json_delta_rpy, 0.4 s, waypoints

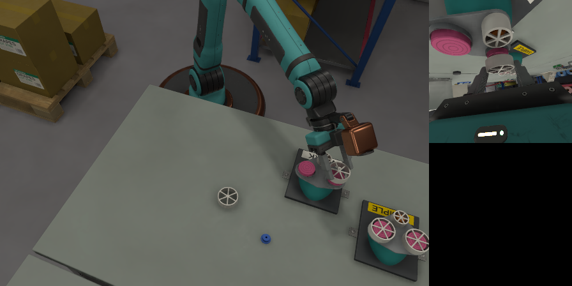R 727 441 110, 58 41 -70, -58 81 0, 56. Camera 1244 164 884, -59 -6 -80, -11 99 0

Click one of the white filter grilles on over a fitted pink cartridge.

{"arm": {"position": {"x": -0.6, "y": -0.4, "z": -16.3}, "rotation": {"roll": 0.4, "pitch": 0.1, "yaw": 0.5}, "grip": 0.42}}
